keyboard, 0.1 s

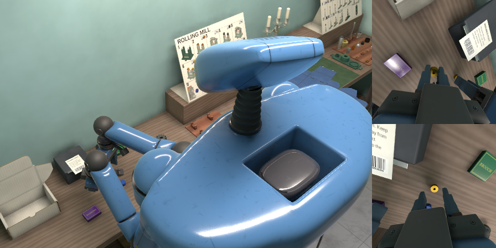R -299 1174 1048, 0 100 0, 35 0 94, 42. L -347 1153 929, -24 93 28, 9 -27 96, 19. Base. Camera 1224, 1 67 74, 100 -1 0

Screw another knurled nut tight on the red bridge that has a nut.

R> f8 w1 L> x19
